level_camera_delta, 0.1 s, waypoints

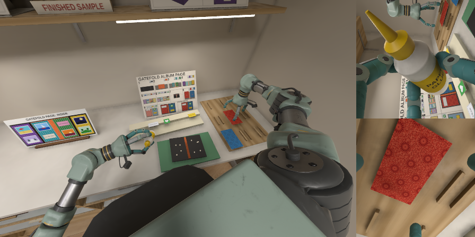R 398 603 589, 0 100 0, -97 -1 -24, 131, tips 0 -73 146, 63 37 147, -64 37 146. L -131 453 290, 86 6 51, 25 82 -51, 35, tips 0 34 146, 18 -11 144, -17 -13 144. Base. Head -29 49. Camera 685, 0 75 66, 100 0 0

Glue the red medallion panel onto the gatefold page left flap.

R500500500500500500501t500500500i500500500m500500500 L477495483533503522485t500471487i496516494m506520492 B500500500 E501500
